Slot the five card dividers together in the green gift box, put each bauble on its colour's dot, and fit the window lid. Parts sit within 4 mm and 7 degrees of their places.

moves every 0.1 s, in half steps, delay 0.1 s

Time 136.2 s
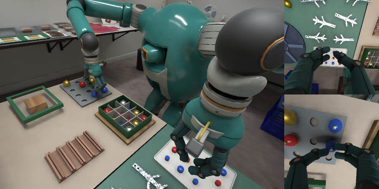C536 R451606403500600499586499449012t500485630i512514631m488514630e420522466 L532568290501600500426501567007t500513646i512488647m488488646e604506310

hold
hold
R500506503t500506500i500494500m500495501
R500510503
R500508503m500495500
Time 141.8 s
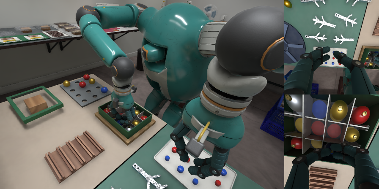C536 R490608355499600503586502449001t500490630i512506630m488510631e450528412 L532568290501600500426501567007t500513646i512488647m488488646e604506310

Ri500507500
Ri500505500m500502499
hold
hold
R500496500
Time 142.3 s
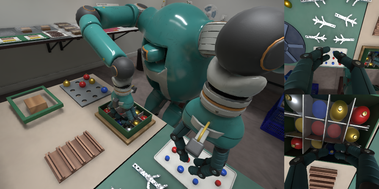C536 R490608355499600503586502449012t500485630i512514630m488514631e450528412 L532568290501600500426501567007t500513646i512488647m488488646e604506310

R500484500
R499470502
R496458509
R490456520
R475472544
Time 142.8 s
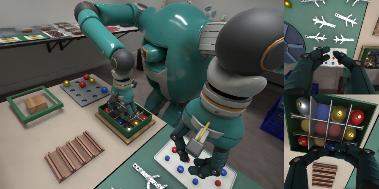C536 R490601356499600502586502449012t500485630i512514630m488514630e448525413 L532568290501600500426501567007t500513646i512488647m488488646e604506310

R462488567498500499500e446478555
R453498585e439478571
R450500593
R448502596
R449502597501500498500
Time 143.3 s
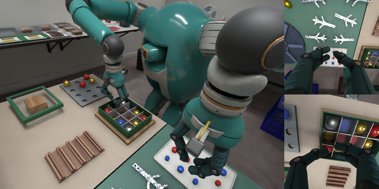C536 R479598377499600501586501449013t500485630i512514630m488514630e435519429 L532568290501600500426501567007t500513646i512488647m488488646e604505310

R448498596498500499500
R448500596e458486601
R449502594e467484603
R452502589e476490602
R461512571500500500500e486498582
